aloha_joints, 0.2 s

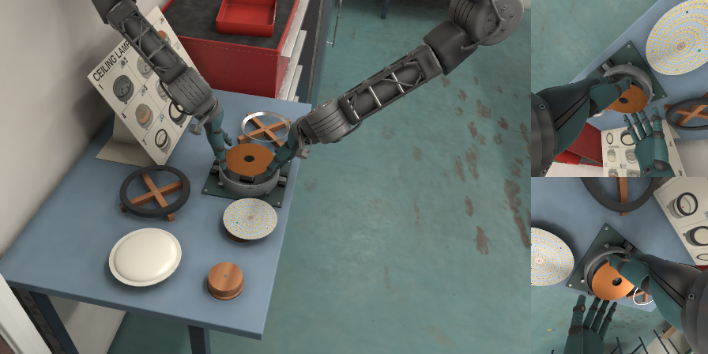R joints 20 28 -89 92 57 -62 138, 117 12 123, -48 74 -48, -13 -60 -79, 40, tips 68 88 87, 33 138 103, 6 148 107, -22 137 106. L joints -31 31 -37 100 60 -44 120, 110 37 136, 16 -96 -22, 43 -13 89, 39, tips 69 -88 86, 33 -138 103, 6 -146 110, -22 -139 103. Torso joints 702. Base. Camera 826 456 825, -63 -34 -69, -52 85 5
[-0.544, 0.549, -0.643, 1.742, 1.043, -0.761, 2.098, 0.41, 0.069, -0.088, 0.086, 0.033, -0.138, 0.103, 0.006, -0.146, 0.110, -0.022, -0.139, 0.103, 0.346, 0.497, -1.550, 1.612, 0.991, -1.074, 2.415, 0.42, 0.068, 0.088, 0.087, 0.033, 0.138, 0.103, 0.006, 0.148, 0.107, -0.022, 0.137, 0.106, 0.702, 0.000, 0.000, 0.000]

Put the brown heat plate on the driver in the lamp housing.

[-0.541, 0.557, -0.643, 1.726, 1.102, -0.750, 2.039, 0.41, 0.069, -0.087, 0.086, 0.033, -0.138, 0.102, 0.006, -0.147, 0.110, -0.022, -0.140, 0.103, 0.346, 0.508, -1.547, 1.614, 0.996, -1.071, 2.405, 0.42, 0.069, 0.087, 0.087, 0.033, 0.137, 0.103, 0.006, 0.148, 0.108, -0.022, 0.139, 0.103, 0.702, 0.000, 0.000, 0.000]
